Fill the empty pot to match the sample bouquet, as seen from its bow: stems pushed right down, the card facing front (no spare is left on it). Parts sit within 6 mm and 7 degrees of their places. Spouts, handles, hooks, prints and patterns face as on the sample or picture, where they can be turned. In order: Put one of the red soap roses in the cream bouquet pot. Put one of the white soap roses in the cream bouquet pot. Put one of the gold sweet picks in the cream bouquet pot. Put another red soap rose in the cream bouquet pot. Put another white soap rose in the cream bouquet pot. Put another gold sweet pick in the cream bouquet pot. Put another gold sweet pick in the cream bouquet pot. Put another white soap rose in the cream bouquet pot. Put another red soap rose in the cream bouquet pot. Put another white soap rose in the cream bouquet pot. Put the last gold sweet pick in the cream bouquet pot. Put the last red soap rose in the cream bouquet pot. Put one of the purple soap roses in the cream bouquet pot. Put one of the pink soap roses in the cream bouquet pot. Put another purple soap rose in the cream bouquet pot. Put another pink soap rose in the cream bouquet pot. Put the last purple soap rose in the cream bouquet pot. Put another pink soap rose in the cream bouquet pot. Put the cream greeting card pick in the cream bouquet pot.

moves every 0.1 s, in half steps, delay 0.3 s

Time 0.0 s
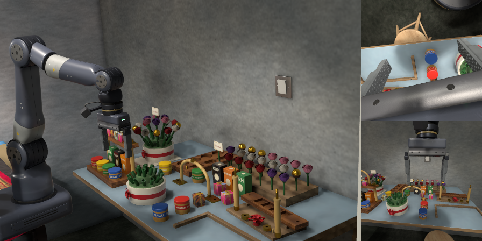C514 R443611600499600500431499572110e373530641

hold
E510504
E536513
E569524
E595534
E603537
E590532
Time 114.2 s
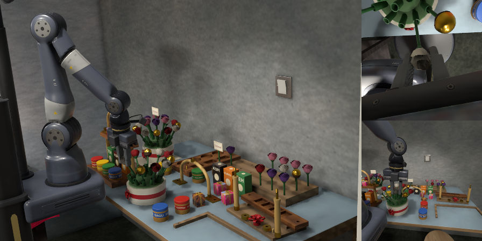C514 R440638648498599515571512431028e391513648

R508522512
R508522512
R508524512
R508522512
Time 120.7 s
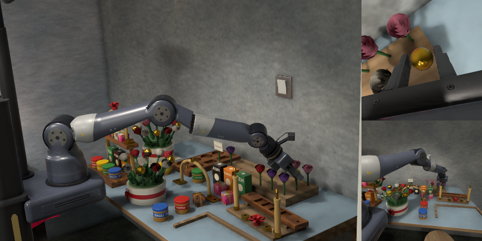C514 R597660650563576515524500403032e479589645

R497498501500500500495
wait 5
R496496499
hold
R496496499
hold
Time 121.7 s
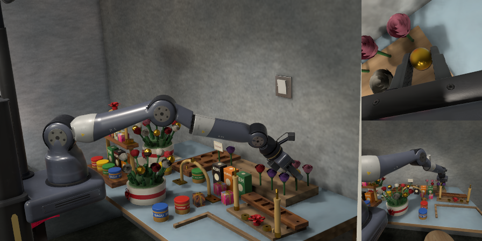C514 R597660650563576515524500403031e479589645

hold
R497482501
R497462501
R496434500498496499500
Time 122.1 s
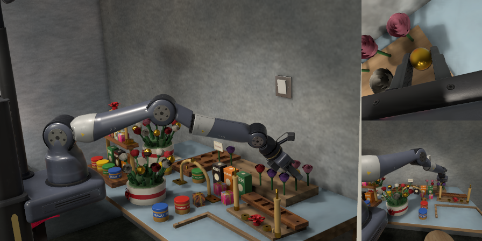C514 R597660650563576515524500403031e479589645

R491416501496492499500
R475406503496486499500
R454408508494478498500
R432422509493472497500
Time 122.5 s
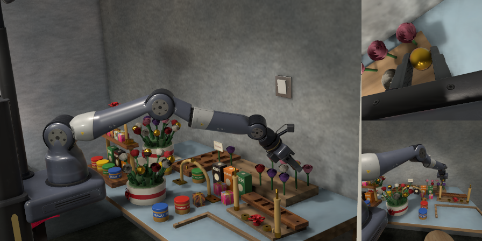C514 R596650650564576516526499403031e478584645

R416436512491470496500
R404452514490470498500
R399464516490468498500
R399476516490466498500
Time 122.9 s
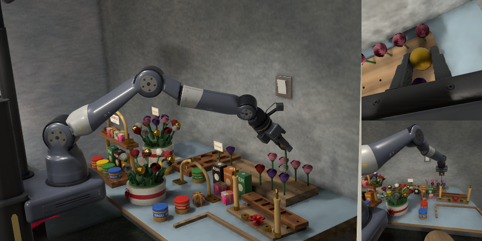C514 R583631652562575524545492411031e468557644

R400482514490464498500
R400486514490464498500
R402490515490464498500
R406490514490466498500
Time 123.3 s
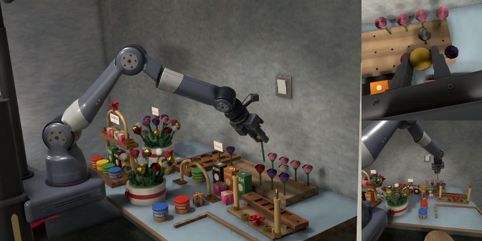C514 R561624656556576533565484426031e454540643

R409490513490466498500
R409490513490464498500
R411492512490464498500
R413492513490466498500
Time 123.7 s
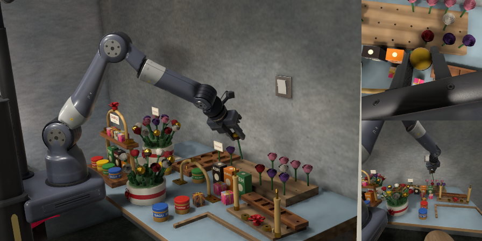C514 R543622659549577540580478443031e445532643

R413490513490464498500
R411490512490464498500
R414490511490466498500
R413490513491464496500
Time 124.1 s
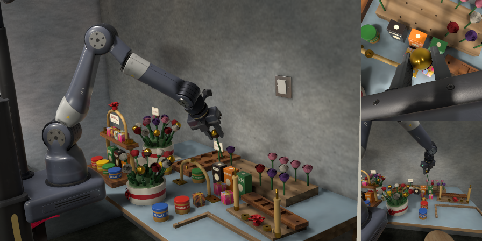C514 R521620662538580547592472472031e431523643

R413490513491464496500
R414492511490466498500
R414490511490466498500
R413490513490466498500
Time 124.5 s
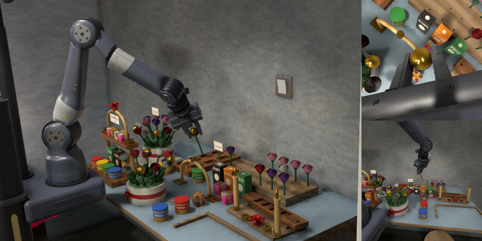C514 R502618665528582549595468499031e420518645

R411490512490466498500
R409490511488464497500
R408490511490464498500
R407492513490466498500
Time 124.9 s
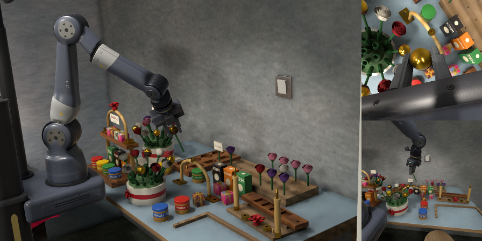C514 R482616667517586549591467526031e406514647

R404494514491466496500
R402498513491466496500
R399504511490466498500
R399516511490466498500
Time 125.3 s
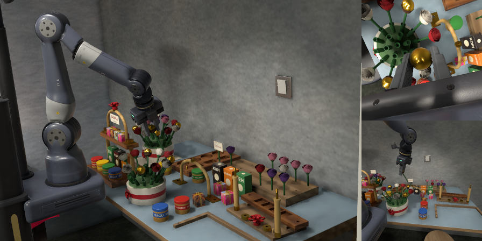C514 R464615670508589545581468549031e394513648

R402528513490468498500
R411546512492470499500
R424562508492470499500
R447572505493474497500
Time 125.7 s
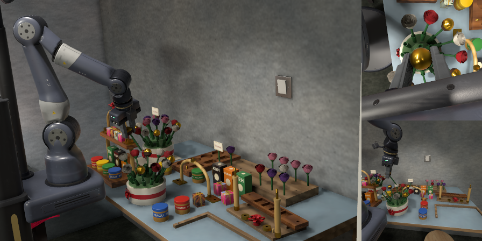C514 R442617673500592539565470570031e376514649

R469572503494480498500
R487554501496488499500
R496534500498494499500
R498516499
